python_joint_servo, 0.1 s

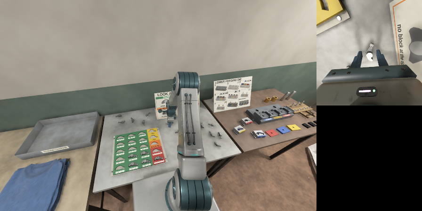R joints 15 50 3 103 -5 27 100, 555 -108 20, 0 0 -100, 95 -30 0, 42. Torso joints 571. Base. Camera 4 130 788, 71 -18 -68, -24 -97 0
arm.servo_j([0.257, 0.869, 0.055, 1.801, -0.091, 0.476, 1.739])
arm.gripper.move(0.042)
torso.move(0.571)
base.move(0.000, 0.000, 0.000)

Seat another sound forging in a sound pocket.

arm.gripper.move(0.002)
